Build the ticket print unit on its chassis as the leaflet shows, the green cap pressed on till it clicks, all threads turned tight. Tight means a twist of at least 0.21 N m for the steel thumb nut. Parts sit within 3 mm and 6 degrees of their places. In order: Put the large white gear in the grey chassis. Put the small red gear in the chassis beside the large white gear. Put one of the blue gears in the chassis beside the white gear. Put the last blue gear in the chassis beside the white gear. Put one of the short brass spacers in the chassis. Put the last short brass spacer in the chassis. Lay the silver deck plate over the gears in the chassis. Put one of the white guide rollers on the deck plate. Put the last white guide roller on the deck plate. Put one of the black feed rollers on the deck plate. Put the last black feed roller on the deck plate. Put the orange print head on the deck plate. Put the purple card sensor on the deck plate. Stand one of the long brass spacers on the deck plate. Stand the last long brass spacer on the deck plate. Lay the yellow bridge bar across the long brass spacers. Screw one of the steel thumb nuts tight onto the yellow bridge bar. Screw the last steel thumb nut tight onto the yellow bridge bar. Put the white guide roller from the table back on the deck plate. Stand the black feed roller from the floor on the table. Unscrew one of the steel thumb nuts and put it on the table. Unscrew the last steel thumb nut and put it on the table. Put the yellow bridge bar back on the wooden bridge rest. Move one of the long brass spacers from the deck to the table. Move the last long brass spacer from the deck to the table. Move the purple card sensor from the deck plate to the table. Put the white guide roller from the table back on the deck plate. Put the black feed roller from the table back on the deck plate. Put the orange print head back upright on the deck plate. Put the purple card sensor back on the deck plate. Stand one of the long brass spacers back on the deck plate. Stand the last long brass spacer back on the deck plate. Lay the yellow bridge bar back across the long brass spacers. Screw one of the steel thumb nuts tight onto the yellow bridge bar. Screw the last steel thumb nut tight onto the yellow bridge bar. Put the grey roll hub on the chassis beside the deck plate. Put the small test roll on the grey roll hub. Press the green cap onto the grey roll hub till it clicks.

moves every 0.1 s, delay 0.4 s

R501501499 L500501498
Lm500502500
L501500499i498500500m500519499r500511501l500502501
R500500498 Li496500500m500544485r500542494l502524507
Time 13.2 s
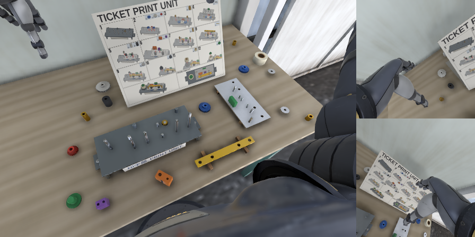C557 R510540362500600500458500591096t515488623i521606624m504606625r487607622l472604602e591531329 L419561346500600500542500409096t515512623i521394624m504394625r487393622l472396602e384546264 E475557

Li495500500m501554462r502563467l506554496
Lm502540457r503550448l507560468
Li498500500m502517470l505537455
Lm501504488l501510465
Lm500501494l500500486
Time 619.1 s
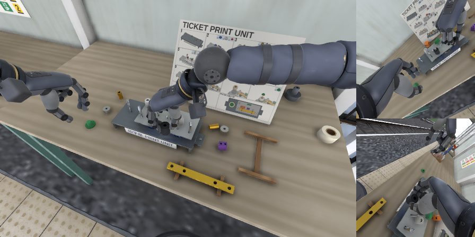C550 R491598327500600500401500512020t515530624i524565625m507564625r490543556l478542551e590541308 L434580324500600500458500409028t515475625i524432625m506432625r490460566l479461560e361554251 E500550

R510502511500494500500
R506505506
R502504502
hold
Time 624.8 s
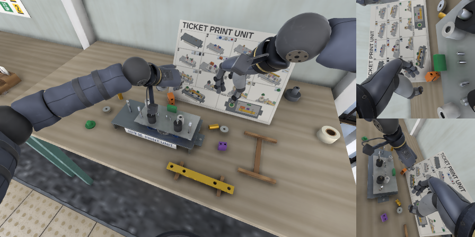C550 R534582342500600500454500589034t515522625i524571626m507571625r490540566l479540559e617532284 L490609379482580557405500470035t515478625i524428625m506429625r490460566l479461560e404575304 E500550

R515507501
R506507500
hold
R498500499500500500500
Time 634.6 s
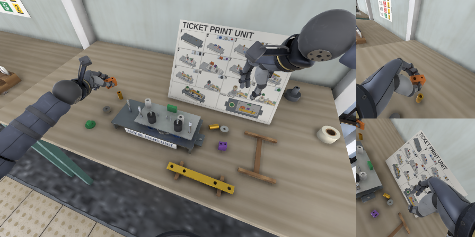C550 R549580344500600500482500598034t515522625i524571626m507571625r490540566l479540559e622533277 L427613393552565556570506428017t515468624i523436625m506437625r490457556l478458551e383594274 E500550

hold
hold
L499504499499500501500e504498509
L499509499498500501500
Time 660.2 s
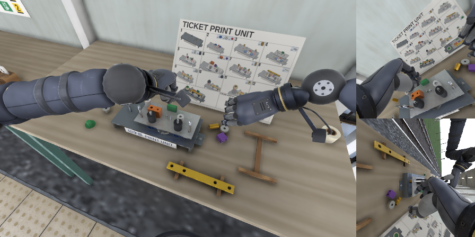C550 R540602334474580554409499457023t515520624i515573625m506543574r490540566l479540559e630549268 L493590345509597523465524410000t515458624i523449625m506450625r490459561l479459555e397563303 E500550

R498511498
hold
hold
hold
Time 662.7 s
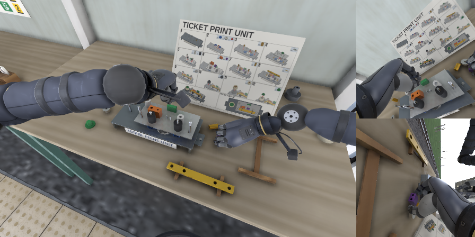C550 R538627334470579554413500451023t515520624i515573625m506543574r490540566l479540559e626559273 L493590345509597523465524410000t515458624i523449625m506450625r490459561l479459555e397563303 E500550

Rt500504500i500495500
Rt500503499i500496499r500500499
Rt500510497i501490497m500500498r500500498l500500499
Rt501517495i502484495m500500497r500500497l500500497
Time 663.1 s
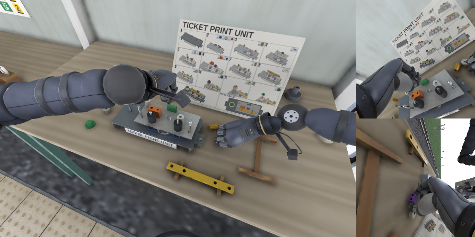C550 R538627334470579554413500451013t515527625i515567626m506543574r490540566l479540559e626559273 L493590345509597523465524410000t515458624i523449625m506450625r490459561l479459555e397563303 E500550

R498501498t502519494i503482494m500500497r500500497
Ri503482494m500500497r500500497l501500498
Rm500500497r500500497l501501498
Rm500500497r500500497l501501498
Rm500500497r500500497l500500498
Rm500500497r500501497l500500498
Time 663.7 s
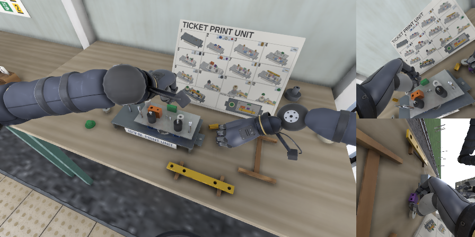C550 R538627334470579554413500451010t515529624i515564625m506544572r490540564l479540557e626559273 L493590345509597523465524410000t515458624i523449625m506450625r490459561l479459555e397563303 E500550

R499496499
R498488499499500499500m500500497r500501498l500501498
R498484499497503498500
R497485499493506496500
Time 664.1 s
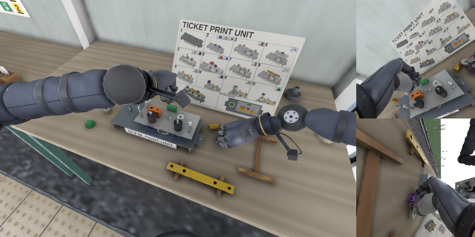C550 R538627334470579554413500451010t515529624i515564625m506544569r490540561l479540555e626559273 L493590345509597523465524410000t515458624i523449625m506450625r490459561l479459555e397563303 E500550

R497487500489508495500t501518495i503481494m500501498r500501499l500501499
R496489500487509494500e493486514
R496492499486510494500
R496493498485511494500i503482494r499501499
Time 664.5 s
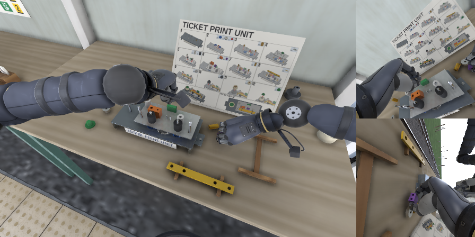C550 R538623334472581552412500453010t515529624i515564625m507544565r490541557l478541552e627557273 L493590345509597523465524410000t515458624i523449625m506450625r490459561l479459555e397563303 E500550

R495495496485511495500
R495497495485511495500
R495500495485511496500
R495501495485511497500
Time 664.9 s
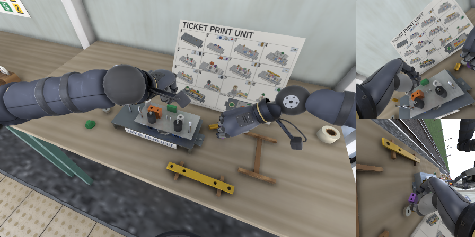C550 R537619334483589542407500463011t515529624i515564625m507545563r490542557l478542551e624551278 L493590345509597523465524410000t515458624i523449625m506450625r490459561l479459555e397563303 E500550

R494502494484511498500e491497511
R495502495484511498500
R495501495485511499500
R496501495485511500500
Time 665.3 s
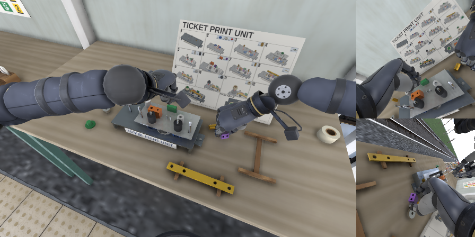C550 R537618332496597522402500478011t515529624i515564625m507545563r490542556l478542551e620547284 L493590345509597523465524410000t515458624i523449625m506450625r490459561l479459555e397563303 E500550

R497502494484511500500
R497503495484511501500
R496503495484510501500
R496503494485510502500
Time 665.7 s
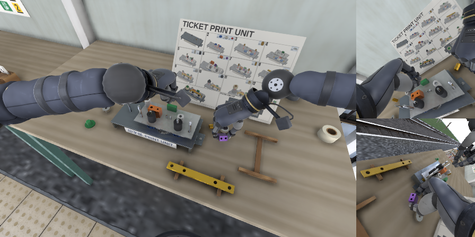C550 R535617329500600496400500496011t515529624i515564625m507545563r490542556l478542551e617545288 L493590345509597523465524410000t515458624i523449625m506450625r490459561l479459555e398563303 E500550

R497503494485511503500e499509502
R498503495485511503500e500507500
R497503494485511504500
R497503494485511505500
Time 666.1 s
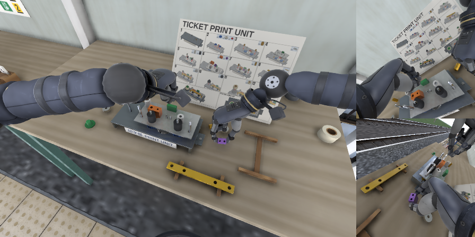C550 R534618327497596473401500512011t515529624i515564625m507545563r490542556l478542551e615547290 L493590345509597523465524410000t515458624i523449625m506450625r490459561l479459555e397563303 E500550

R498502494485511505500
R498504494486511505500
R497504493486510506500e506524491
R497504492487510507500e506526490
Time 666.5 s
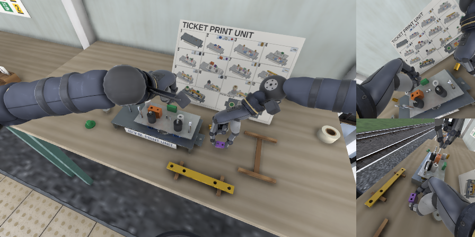C550 R533620324486587453404500528011t515529624i515564625m507545563r490542556l478542551e615550290 L493590345509597523465524410000t515458624i523449625m506450625r490459561l479459555e397563303 E500550

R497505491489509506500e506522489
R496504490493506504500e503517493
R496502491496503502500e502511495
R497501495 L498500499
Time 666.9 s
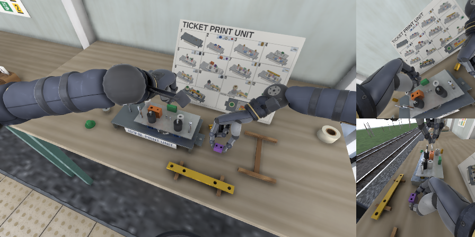C550 R531620322473576441409500542011t515529624i515564625m507545563r490542556l478542551e617556288 L493590345509597523465524410000t515458624i523449625m506450625r490459561l479459555e397563303 E500550

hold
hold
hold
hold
